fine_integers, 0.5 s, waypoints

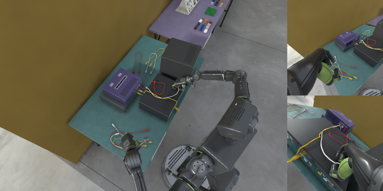R 512 -278 123, -2 17 -99, 83 55 8, 11, tips 17 28 106, 17 65 108, 6 44 74, -10 41 66, -22 39 59. L 379 334 419, 0 -42 -91, -100 0 -1, 11, tips 18 -28 106, 17 -66 108, 7 -43 74, -10 -40 66, -21 -40 59. Base. Camera 138 497 1391, 37 -36 -86, -70 -71 0
51176,-27763,12297,-14350,-26794,-2132,1146,1740,2809,10627,1742,6543,10769,642,4367,7433,-1014,4062,6556,-2163,3888,5936,37869,33431,41876,19786,-19841,4463,1132,1766,-2823,10633,1741,-6577,10759,651,-4332,7405,-1003,-3983,6627,-2103,-3952,5900,0,0,0

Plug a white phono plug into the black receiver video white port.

51280,-27910,15859,-15910,-25833,-2183,1129,1738,2821,10625,1709,6579,10716,639,4378,7455,-1015,4061,6560,-2107,3906,5918,37857,33437,41879,19783,-19836,4464,1146,1769,-2833,10630,1725,-6605,10739,650,-4338,7420,-1007,-3983,6624,-2150,-3958,5870,-2,-1,-3
